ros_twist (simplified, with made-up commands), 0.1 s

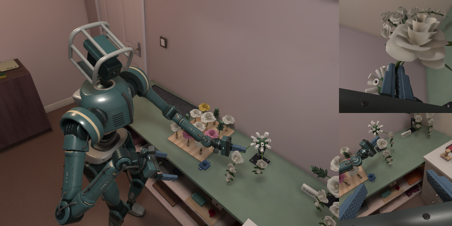R 439 -176 412, 63 59 -51, 68 -73 0, 110. L 713 224 238, 99 -3 14, 13 -5 -99, 4. Base. Camera 665 -726 1147, -30 73 -61, 92 40 2

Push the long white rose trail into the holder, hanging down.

right_twist: {linear: {x: 0.000, y: 0.000, z: 0.000}, angular: {x: 0.00, y: 0.00, z: 0.00}}
right_gripper: {position: 0.110}
left_twist: {linear: {x: 0.009, y: -0.001, z: 0.001}, angular: {x: 0.00, y: 0.00, z: 0.00}}
left_gripper: {position: 0.000}
cmd_vel: {linear: {x: 0.000, y: 0.000}, angular: {z: 0.00}}
